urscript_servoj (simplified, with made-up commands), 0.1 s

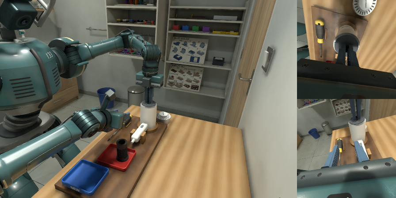R joints 72 33 -84 112 -76 25 -32, 387 104 166, -2 94 -35, 100 2 -1, 41. L joints 114 56 -110 108 103 -86 -41, 438 259 167, 0 -1 -100, 100 0 0, 7. Torso joints 364. Base. Camera 691 -402 508, -32 84 -43, 93 37 3
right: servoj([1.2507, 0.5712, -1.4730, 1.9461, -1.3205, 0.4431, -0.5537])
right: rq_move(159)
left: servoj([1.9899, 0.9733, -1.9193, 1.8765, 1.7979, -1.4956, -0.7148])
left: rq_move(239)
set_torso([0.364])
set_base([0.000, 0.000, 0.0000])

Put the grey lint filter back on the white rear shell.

left: servoj([1.9901, 0.9734, -1.9190, 1.8768, 1.7979, -1.4960, -0.7088])
left: rq_move(202)
